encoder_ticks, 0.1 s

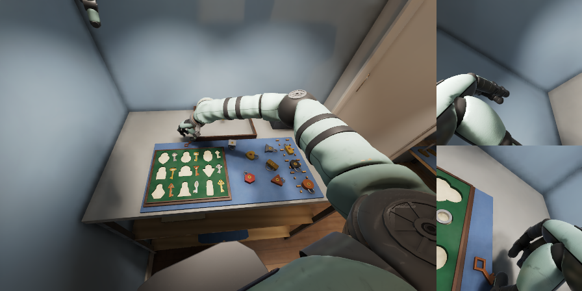R joints 80 42 -89 71 95 -37 18, 610 -106 48, 0 0 -100, 76 65 0, 13, tips 14 21 91, 14 58 92, 6 36 62. L joints 150 42 -102 83 132 -100 101, 479 27 515, 13 15 -98, -98 -10 -15, 81, tips 13 10 103, 18 -89 104, 3 -90 105. Torso joints 289. Base. Head -22 45. Camera 110 -32 565, 60 -27 -75, -38 -93 3
2957,2525,1036,2857,3130,1629,2252,13,14,21,91,14,58,92,6,36,62,3753,2525,886,2996,3554,909,3192,81,13,10,103,18,-89,104,3,-90,105,289,0,0,2048,1795,2557

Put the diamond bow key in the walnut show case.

2948,2518,1037,2846,3128,1635,2243,8,15,26,91,15,53,92,6,36,62,3753,2524,886,2996,3554,909,3192,81,13,10,103,18,-89,104,3,-90,105,289,0,0,2048,1796,2557
